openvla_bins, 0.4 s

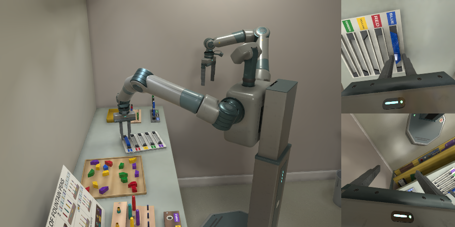R 257 -222 2093, 0 93 37, -56 31 -77, 128. L -279 150 1883, 0 93 37, -95 12 -28, 32. Base. Camera 886, 0 -93 -38

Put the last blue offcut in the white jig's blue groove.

128 128 128 128 128 128 255 128 116 122 128 130 130 64 128 128 128
